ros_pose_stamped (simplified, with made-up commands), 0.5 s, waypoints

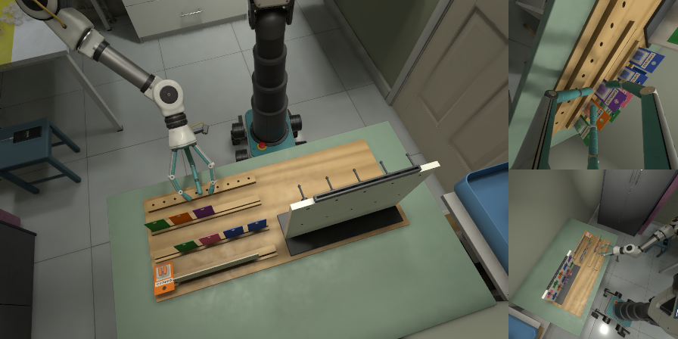R 488 -294 56, 73 13 -67, 66 11 74, 40, tips 0 -9 200, 31 17 200, -31 18 200. Base. Camera 851 -149 889, -44 3 -90, 13 99 -4
pose: {position: {x: 0.4881, y: -0.2938, z: 0.0560}, orientation: {x: 0.589, y: 0.698, z: 0.312, w: 0.261}}
gripper: {position: 0.0400}
thumb: {thumb_x: 0.0000, thumb_y: -0.0087, thumb_z: 0.1998}
index: {index_x: 0.0306, index_y: 0.0175, index_z: 0.1996}
middle: {middle_x: -0.0306, middle_y: 0.0176, middle_z: 0.1996}
base: {forward: 0.0000, left: 0.0000, turn_left: 0.000}

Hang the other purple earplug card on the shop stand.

pose: {position: {x: 0.5273, y: -0.2866, z: 0.0395}, orientation: {x: 0.596, y: 0.693, z: 0.308, w: 0.264}}
gripper: {position: 0.0403}
thumb: {thumb_x: 0.0000, thumb_y: -0.0087, thumb_z: 0.1999}
index: {index_x: 0.0307, index_y: 0.0172, index_z: 0.1997}
middle: {middle_x: -0.0300, middle_y: 0.0171, middle_z: 0.1996}
base: {forward: 0.0001, left: 0.0000, turn_left: 0.000}
